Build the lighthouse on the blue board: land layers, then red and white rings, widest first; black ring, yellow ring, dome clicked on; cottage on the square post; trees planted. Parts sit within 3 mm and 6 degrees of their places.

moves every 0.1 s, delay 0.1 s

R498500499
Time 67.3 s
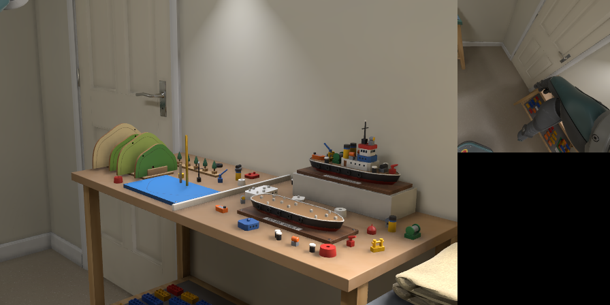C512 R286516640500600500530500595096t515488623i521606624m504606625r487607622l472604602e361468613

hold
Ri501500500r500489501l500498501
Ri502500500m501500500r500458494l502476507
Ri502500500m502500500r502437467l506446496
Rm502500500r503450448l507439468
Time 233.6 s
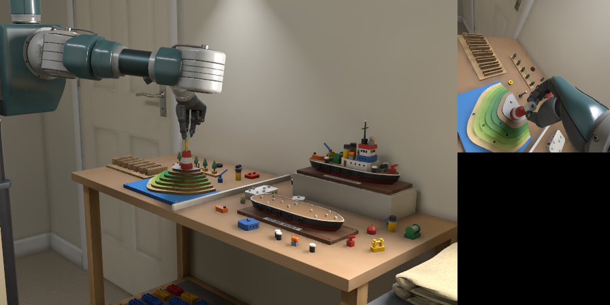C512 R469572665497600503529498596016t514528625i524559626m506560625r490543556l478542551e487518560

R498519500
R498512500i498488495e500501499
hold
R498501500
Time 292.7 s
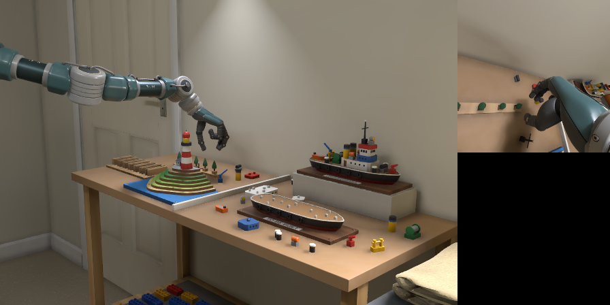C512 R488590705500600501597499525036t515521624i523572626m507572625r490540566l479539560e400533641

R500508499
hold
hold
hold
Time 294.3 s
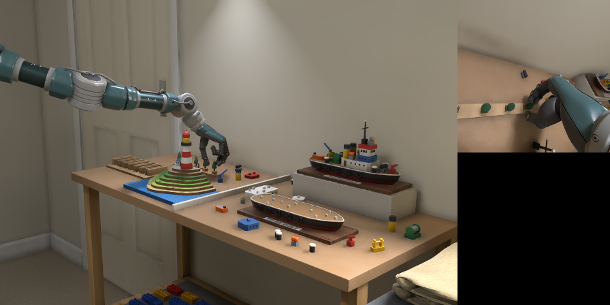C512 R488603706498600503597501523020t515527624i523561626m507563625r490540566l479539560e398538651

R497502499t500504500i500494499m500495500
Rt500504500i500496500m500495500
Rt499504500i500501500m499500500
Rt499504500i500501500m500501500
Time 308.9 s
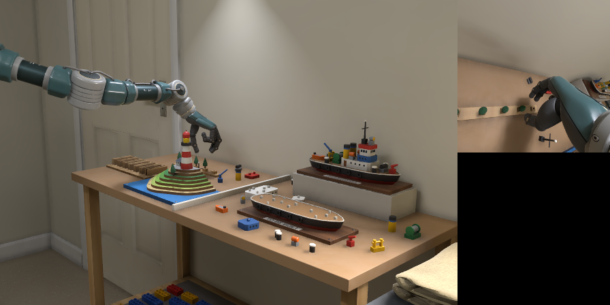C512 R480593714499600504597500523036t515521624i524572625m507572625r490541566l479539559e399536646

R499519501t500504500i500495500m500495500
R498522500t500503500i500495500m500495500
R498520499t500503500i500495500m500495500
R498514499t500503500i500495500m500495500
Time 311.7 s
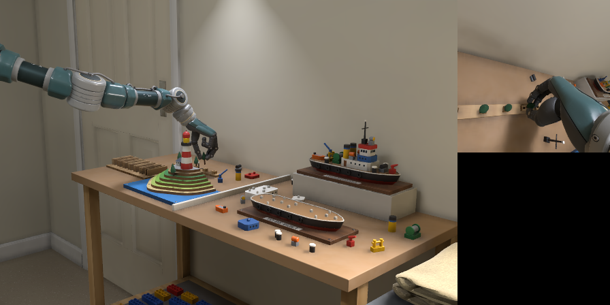C512 R480597715499600503597500523008t515533624i524556625m506555625r490542556l478541552e399537647

R498442500
R498442498500501500500
R495444491500502500500e505479490
R491447482500503500500e504479480
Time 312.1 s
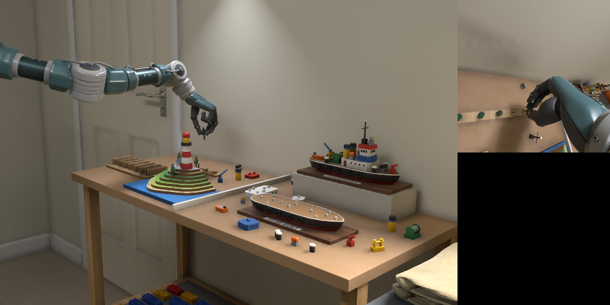C512 R480575714499600503598500521008t515533624i524556625m506555625r490542556l478541552e401530644

R487453470500503500500
R483463461500503500500
R481473454500504500500
R479480450501504501500
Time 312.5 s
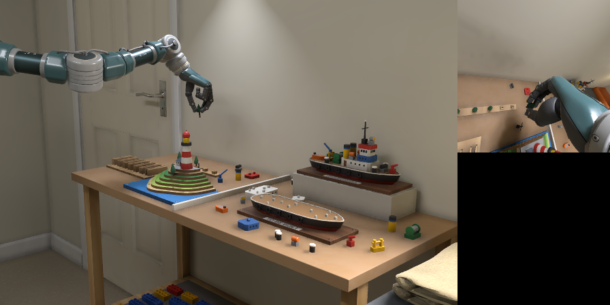C512 R476555703500600503599499517008t515533624i524556625m506555625r490542556l478541552e402522631

R479484448500504501500
R479484447500504501500t499512496r500501500l500501499
R480489447500504500500
R482497446500505500500
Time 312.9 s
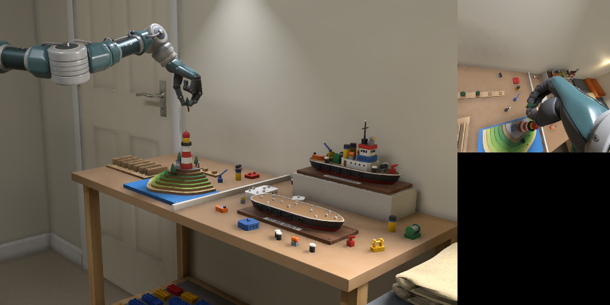C512 R468548682500600503599500511008t515533624i524556625m506555625r490542556l478541551e397515609

R488511449500505501500
R496527455500505501500
R502540463500505500500
R504548470500504500500e493495491
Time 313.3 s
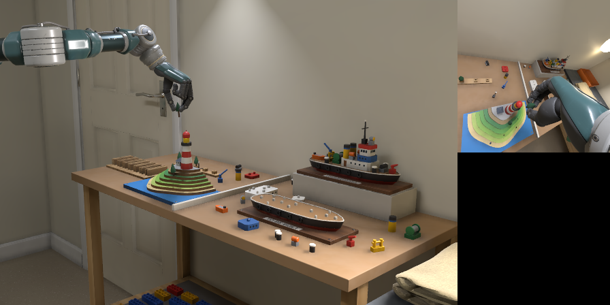C512 R464552661500600503600500504008t514533624i524556625m506555625r490543556l478542551e388504592

R504551477500503500500
R503553484500503499500
R501554490
R499552497500501500500
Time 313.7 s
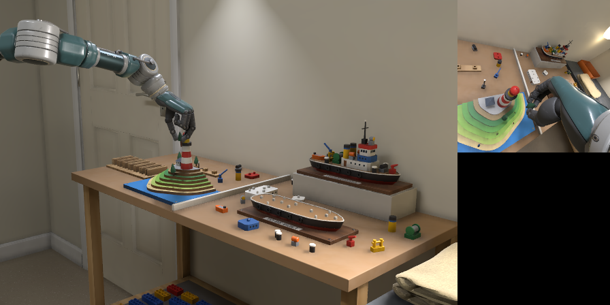C512 R466574651500600504600500499008t514533624i524556625m506555625r490543556l478542551e386503590

R499542500500501500500
R499529500
R498515499
hold
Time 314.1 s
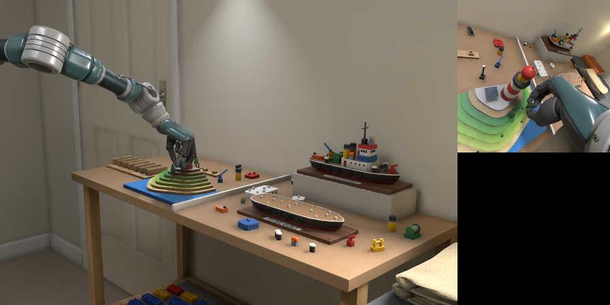C512 R467592650500600504600500497008t514533624i524556625m506555625r490543556l478542551e390507594

R498500500
hold
R499499500
hold
hold
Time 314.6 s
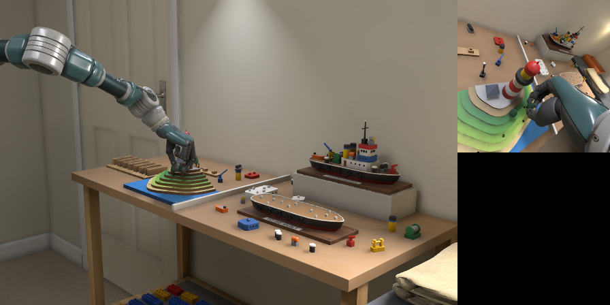C512 R467594650500600504600500497008t514533624i524556625m506555625r490543556l478542551e390508594

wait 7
R499499500
hold
R499500501
hold
hold
Rt501512496
R499501500500500502500
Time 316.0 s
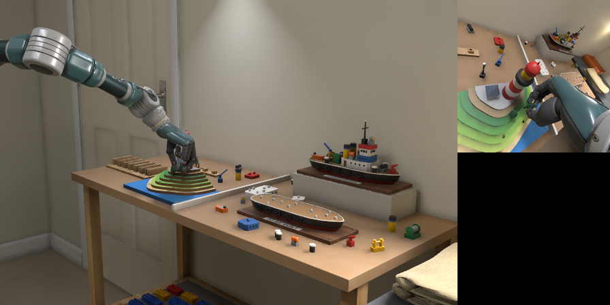C512 R467594651501600504600500497008t514533624i524556625m506555625r490543556l478542551e390508595

R501503500499500505500
R502504501499500506500
R501504502499500505500
R500503501500500503500
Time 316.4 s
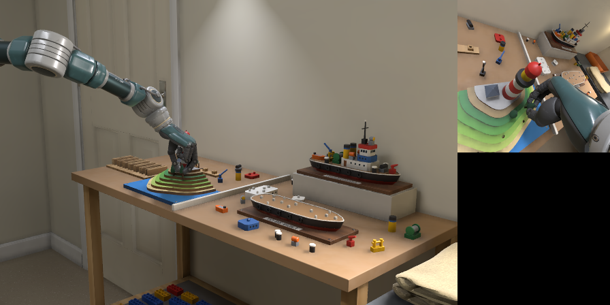C512 R468595651495600503600505497008t515533624i524556625m506555625r490543556l478542551e391510596

R499502500
R498502500
R498503500
R498503500
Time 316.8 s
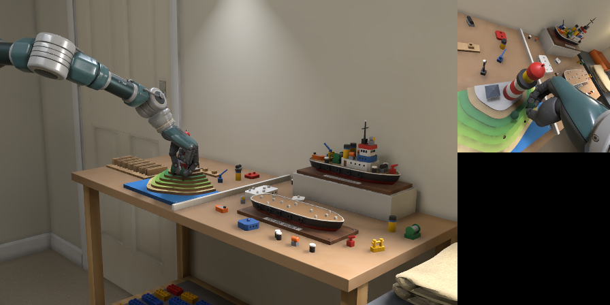C512 R468596651492600503600508497008t515533624i524556625m506555625r490543556l478542551e392511597

R498503500
hold
hold
hold
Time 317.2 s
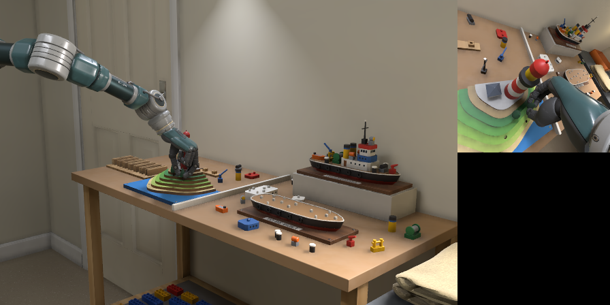C512 R468598651492600502600508497008t515533624i524556625m506555625r490543556l478542551e392512598

Rt500506499i499496499m500497499
Rt499500500i500499500m500499500
Rt500499500i500501500m500501500
Rt500499500i500502500m500502500
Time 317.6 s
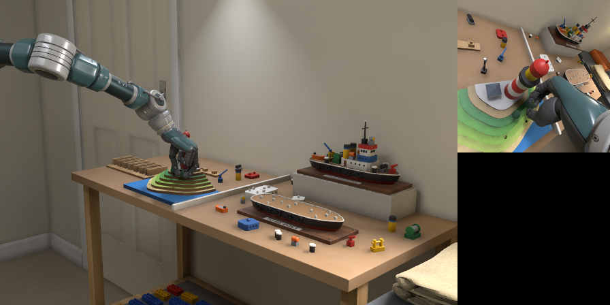C512 R468598651492600503600508497009t514532624i524557625m506555626r490543556l478542551e392512598

Rt500499500i500503500m500503500
Rt500498500i500503500m500503500
Rt500492500i500510500m500512500r500499502l501498503
Rt501490500i500512500m500514500r500498506l500499503
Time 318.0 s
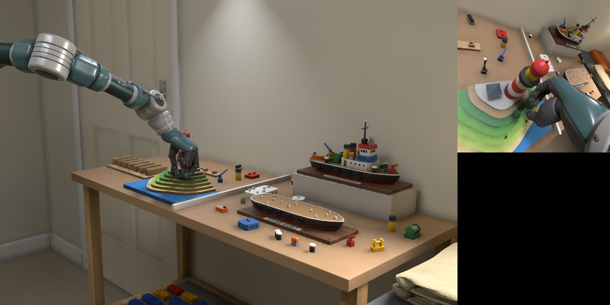C512 R468598651492600503600508497014t514530624i524560625m506558626r490543556l478542551e392512598

Rt501493500r500499505l501497504
Rl501499505
Rm500501500r500500502l500500503
Rr500500502l500500503
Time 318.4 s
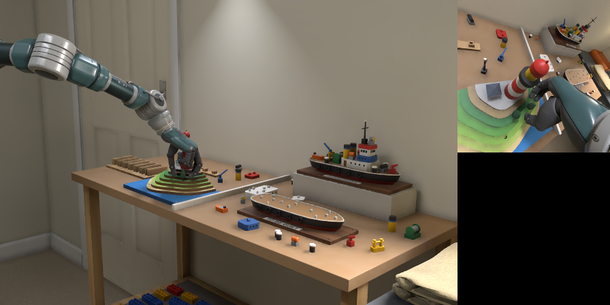C512 R468598651492600503600508497035t515522624i524571625m506572626r490541561l479539556e392512598

Rr500500502
R499498500r500500502
Rr500500502l501500501
hold
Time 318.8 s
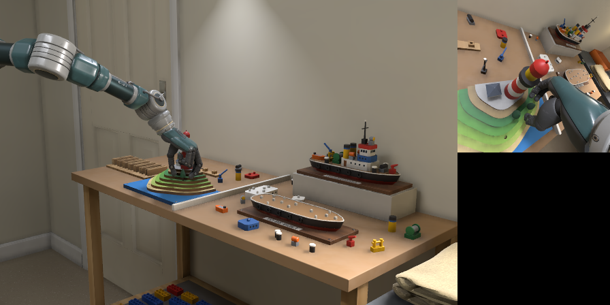C512 R468598651492600503600508497036t515521624i524572625m506572626r490541564l478539558e392512598

R498495500r500499501
R498487500r500499501l500500501
R498474500
R499459500
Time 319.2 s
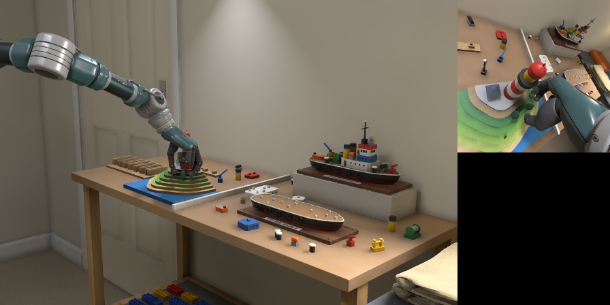C512 R468596651492600503600508497036t515521624i524572625m506572626r490540566l479539559e391511597

R499448500
R499443500
R499443504
R501444510500500499500
